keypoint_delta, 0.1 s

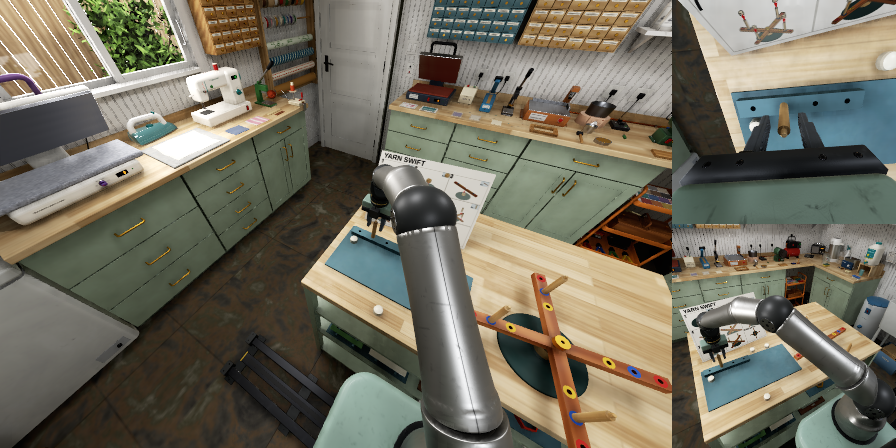R 151 632 587, 0 100 0, 85 0 -52, 40. Base. Camera 728, 0 73 68, 100 0 0

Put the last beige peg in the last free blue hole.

R500502500500499500500499500 B500500500
